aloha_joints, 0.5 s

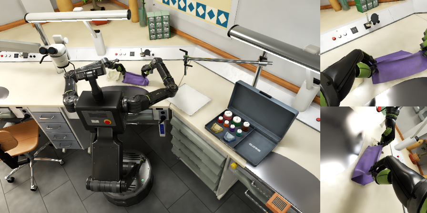R joints 74 50 -60 83 104 -71 -51, 553 -212 80, 17 8 -98, 22 97 11, 0, tips 17 56 118, 25 58 126, 5 44 120, -10 43 56, -22 42 51. L joints 89 26 -84 85 73 -57 64, 587 -8 84, -10 -41 -90, -99 14 5, 0, tips 18 -55 119, 26 -57 127, 5 -42 119, -10 -43 56, -22 -42 51. Torso joints 354. Base. Camera -938 -536 1235, 69 10 -71, 8 -99 -6
[1.548, 0.456, -1.462, 1.486, 1.266, -0.993, 1.116, 0.00, 0.018, -0.055, 0.119, 0.026, -0.057, 0.127, 0.005, -0.042, 0.119, -0.010, -0.043, 0.056, -0.022, -0.042, 0.051, 1.289, 0.869, -1.042, 1.454, 1.823, -1.240, -0.894, 0.00, 0.017, 0.056, 0.118, 0.025, 0.058, 0.126, 0.005, 0.044, 0.120, -0.010, 0.043, 0.056, -0.022, 0.042, 0.051, 0.354, 0.000, 0.000, 0.000]

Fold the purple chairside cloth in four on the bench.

[1.536, 0.335, -1.468, 1.192, 1.446, -1.019, 0.908, 0.00, 0.020, -0.073, 0.107, 0.019, -0.035, 0.117, 0.005, -0.037, 0.116, -0.010, -0.043, 0.056, -0.021, -0.041, 0.052, 1.262, 0.844, -1.067, 1.421, 1.753, -1.138, -1.021, 0.00, 0.020, 0.073, 0.106, 0.020, 0.039, 0.118, 0.005, 0.039, 0.117, -0.010, 0.043, 0.056, -0.021, 0.041, 0.052, 0.354, 0.000, 0.000, 0.000]
